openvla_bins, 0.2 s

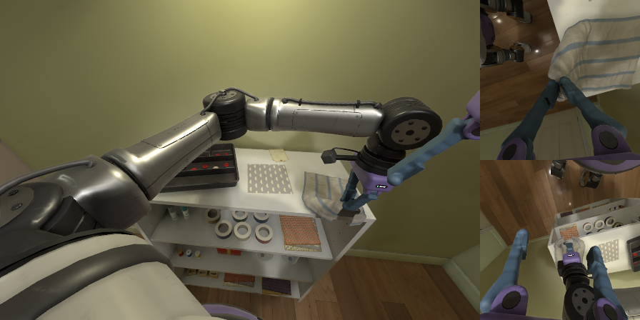R 261 41 196, 0 79 62, -80 -37 47, 100. L 267 103 396, 0 78 62, 18 -61 77, 2. Camera 416, 0 -79 -62

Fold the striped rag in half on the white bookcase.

128 128 128 128 128 128 255 128 128 128 128 128 128 4
